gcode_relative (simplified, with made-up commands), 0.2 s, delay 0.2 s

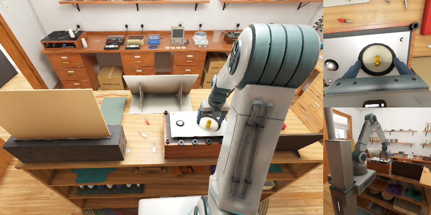R 464 -108 166, 1 1 -100, -2 -100 -1, 96. Base. Head -3 45. Camera -12 146 738, 71 -4 -70, -5 -100 0

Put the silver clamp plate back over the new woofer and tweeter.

G91 G1 X-0.3 Y-0.3 Z-1.9 A0.0 B0.0 C0.0 S104.0
